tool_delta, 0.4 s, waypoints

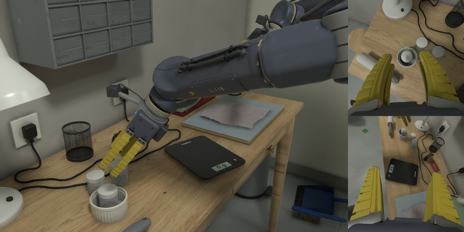R 191 274 949, -65 62 -44, -63 -13 76, 110. L -140 386 648, -61 79 7, 11 0 99, 65. Camera 537, 0 40 92, 100 1 0

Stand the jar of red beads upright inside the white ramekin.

L499500487500499500499
